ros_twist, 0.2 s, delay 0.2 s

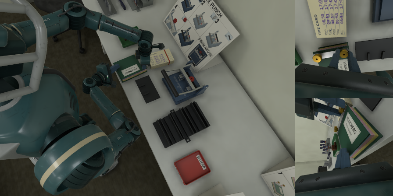R 422 130 856, 91 18 -37, -25 -49 -84, 0. L 535 39 862, 0 1 -100, -63 -77 -1, 24. Base. Camera 132 -342 1745, 30 24 -93, 72 -69 5

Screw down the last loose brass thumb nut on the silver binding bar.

right_twist: {linear: {x: 0.000, y: 0.000, z: 0.000}, angular: {x: 0.00, y: 0.00, z: 0.00}}
right_gripper: {position: 0.000}
left_twist: {linear: {x: 0.003, y: -0.003, z: 0.000}, angular: {x: -0.01, y: 0.00, z: 1.91}}
left_gripper: {position: 0.039}
cmd_vel: {linear: {x: 0.000, y: 0.000}, angular: {z: 0.00}}
